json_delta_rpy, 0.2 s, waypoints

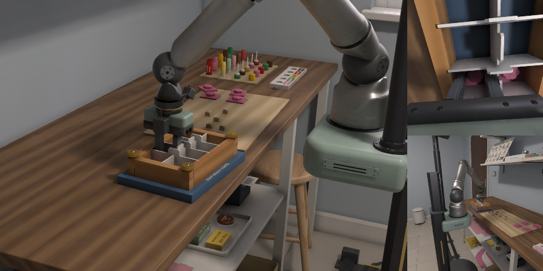R 430 338 39, 0 0 -100, -100 8 0, 33. Base. Camera -174 1616 639, 35 -87 -36, -92 -39 4

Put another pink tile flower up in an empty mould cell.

{"arm": {"position": {"x": -0.4, "y": -0.1, "z": -0.9}, "grip": 0.38}}
